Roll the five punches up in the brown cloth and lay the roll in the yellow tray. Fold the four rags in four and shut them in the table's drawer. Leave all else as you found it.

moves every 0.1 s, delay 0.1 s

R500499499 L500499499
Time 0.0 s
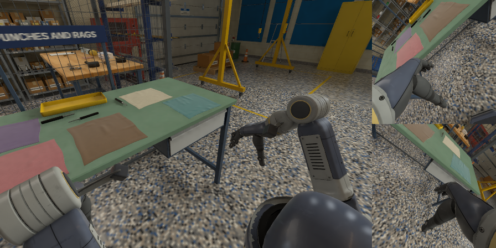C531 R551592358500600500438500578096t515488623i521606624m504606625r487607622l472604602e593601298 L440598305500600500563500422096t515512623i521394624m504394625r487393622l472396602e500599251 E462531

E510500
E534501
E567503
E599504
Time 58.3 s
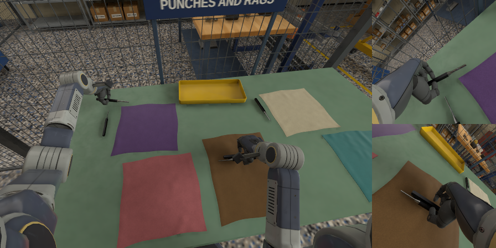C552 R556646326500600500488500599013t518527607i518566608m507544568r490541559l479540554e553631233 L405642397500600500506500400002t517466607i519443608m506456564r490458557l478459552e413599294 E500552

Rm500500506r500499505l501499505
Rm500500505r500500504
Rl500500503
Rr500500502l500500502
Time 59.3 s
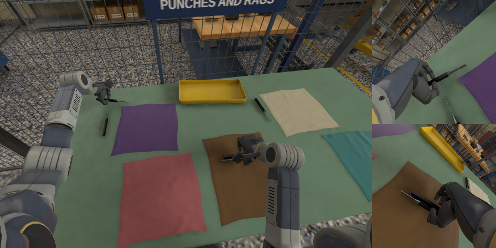C552 R556645326500600500488500599013t517527606i517567608m507544574r490540566l479539559e553631234 L405642397500600500506500400002t517466607i519443608m506456564r490458557l478459552e413599294 E500552

R502473501
R503470504500502500500
R507477509500507500500
R511486515500513500500
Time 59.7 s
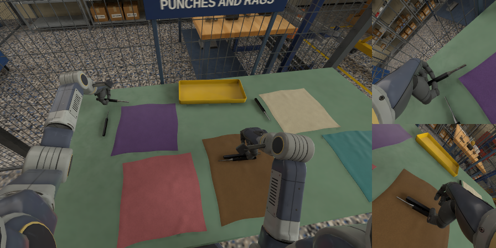C552 R557634329500600500493500600013t517527606i517567608m507544574r490540566l479539559e552632245 L405642397500600500506500400002t517466607i519443608m506456564r490458557l478459552e413599294 E500552

R513494521500516500500
R514497524500517500500
R516498525500517500500
R516498525500517500500
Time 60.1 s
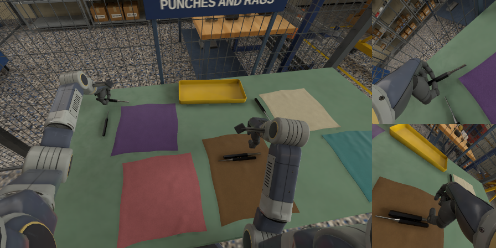C552 R564632340499600500521501598013t517527606i517567608m507544574r490540566l479539559e551631256 L405642397500600500506500400002t517466607i519443608m506456564r490458557l478459552e413599294 E500552

R516499525501518499500
R515499525501518499500
R515498525500518500500
R515498525500517500500
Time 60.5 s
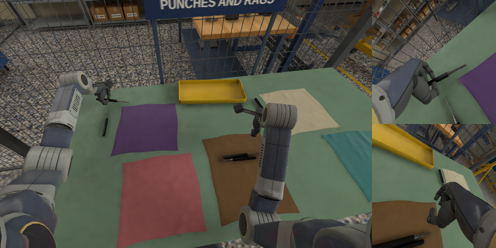C552 R570631351499600500544501590013t517527606i517567608m507544574r490540566l479539559e550628267 L405642397500600500506500400002t517466607i519443608m506456564r490458557l478459552e413599294 E500552

R516499524501517499500
R516499524501518499500
R515498525500518500500
R515498525500517500500
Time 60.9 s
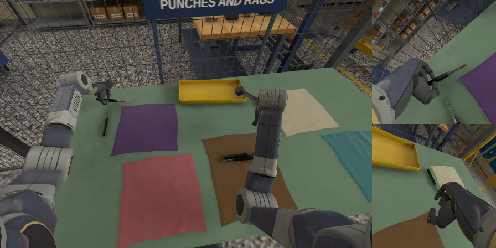C552 R576631362499600500566501575013t517527606i517567608m507544574r490540566l479539559e549623278 L405642397500600500506500400002t517466607i519443608m506456564r490458557l478459552e413599294 E500552

R516498525501517499500
R516498524501518499500
R516498524501518500500
R516498525500517500500
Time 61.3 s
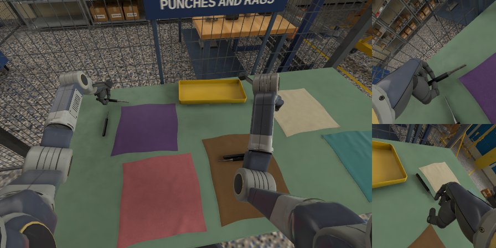C552 R583630373500600500584500555013t517527606i517567608m507544574r490540566l479539559e549616290 L405642397500600500506500400002t517466607i519443608m506456564r490458557l478459552e413599293 E500552

R515498525500517500500
R515498524501518500500
R515499523501517500500
R514502522500515499500
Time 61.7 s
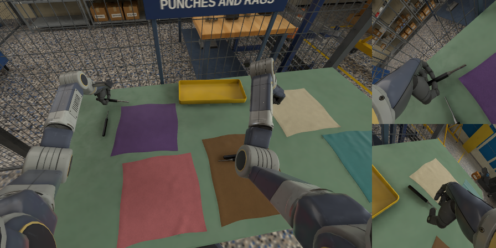C552 R589630385499600500595501531013t517527606i517567608m507544574r490540566l479539559e551603302 L405642397500600500506500400002t517466607i519443608m506456564r490458557l478459552e413599293 E500552

R510510519500510499500
R507517515501506500500
R504521511
R503519508
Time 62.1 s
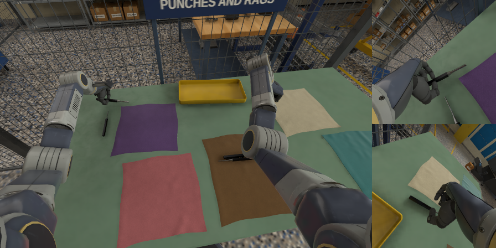C552 R593638393500600500598500521013t517527606i517567608m507544574r490540566l479539559e554594308 L405642397500600500506500400002t517466607i519443608m506456564r490458557l478459552e413599293 E500552

R502511503
R500503500
hold
R500499498
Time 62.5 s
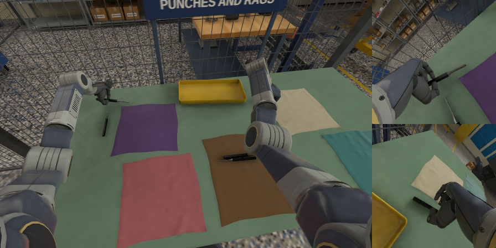C552 R593640394500600500598500521013t517527606i517567608m507544574r490540566l479539559e555593309 L405642397500600500506500400002t517466607i519443608m506456564r490458557l478459552e413599293 E500552

hold
hold
R501503498 Lt501496498
R501506497
R501508496
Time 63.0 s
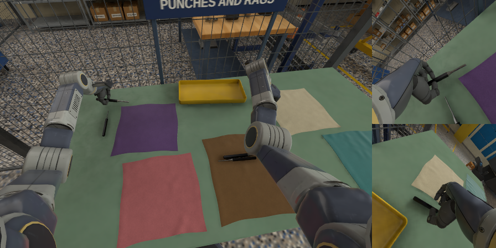C552 R593641393500600500598500521013t517527606i517567608m507544574r490540566l479539559e555593308 L405642397500600500506500400002t517466607i519443608m506456564r490458557l478459552e413599293 E500552

R500509497
R500510497
R501510497
R501511497
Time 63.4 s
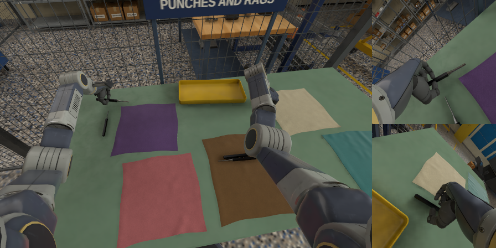C552 R593646393500600500598500521013t517527606i517567608m507544574r490540566l479539559e555595308 L405642397500600500506500400002t517466607i519443608m506456564r490458557l478459552e413599293 E500552

R501511498
R501509498
R500506498
R500503498
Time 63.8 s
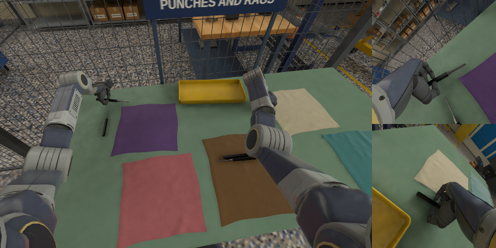C552 R593650393500600501598500521013t517527606i518566608m507544574r490540566l479539559e556595308 L405642397500600500506500400002t517466607i519443608m506456564r490458557l478459552e413599293 E500552

hold
hold
L501499499
Rt500504500i500496501
Rt500505500
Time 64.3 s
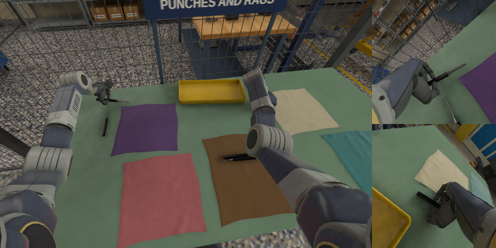C552 R593650393500600501598500521012t517528606i518566607m507544574r490540566l479539559e556595308 L405642397500600500506500400002t517466607i519443608m506456564r490458557l478459552e413599294 E500552

Ri500495500
Ri500495500
Rt500502500
Ri500498501
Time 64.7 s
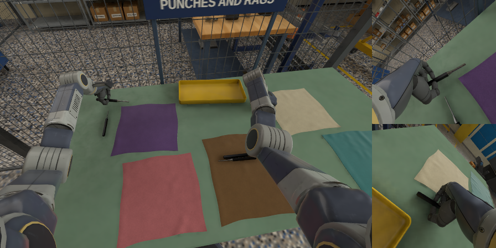C552 R593650393500600501598500521005t517532606i518560607m507544574r490540566l479539559e556595308 L405642397500600500506500400002t517466607i519443608m506456564r490458557l478459552e413599293 E500552

Rt501503500i500502500
Rt501499500i500499500
Rt501501499i501497499m500500499r500500499l500500499
Rt500501499i500496499m500500497r500500497l501500497
Rt500503499
Rt500503499i500497500m500500497r500500497
Rm500500497r500500497l500500498
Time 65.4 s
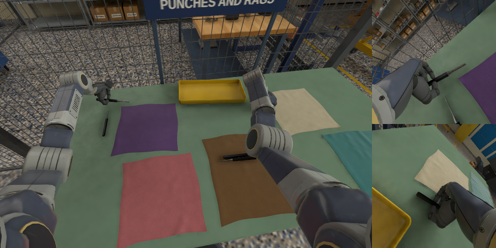C552 R593650393500600501598500521003t518533606i518559607m507544571r490540563l479539556e556595308 L405642397500600500506500400002t517466607i519443608m506456564r490458557l478459552e413599293 E500552

Rm500500497l500500498
Rt500503499i500496499m500500497r500500497l500500498
Rm500500497l500501498
R500499497
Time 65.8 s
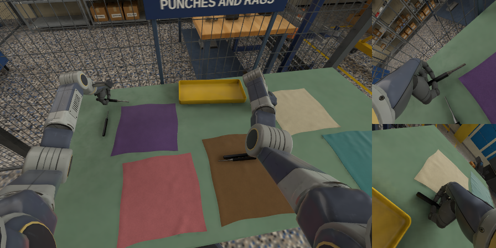C552 R593650393500600501598500521002t518534606i518558607m507544567r491540559l479539554e556595308 L405642397500600500506500400002t517466607i519443608m506456564r490458557l478459552e413599293 E500552

R499496497m500501498r499501499l500501499
R500493498
R500491498t501504498i501496498l500501499
R500489498r500501499
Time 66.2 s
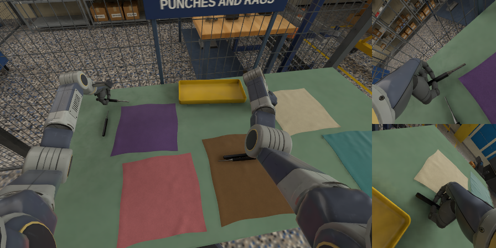C552 R593648393500600500598500521002t518534606i518557608m507545565r490541558l478541553e555595307 L405642397500600500506500400002t517466607i519443608m506456564r490458557l478459552e413599293 E500552

R500490498
R501490498t500504499r500501499
R501490499
R500491499
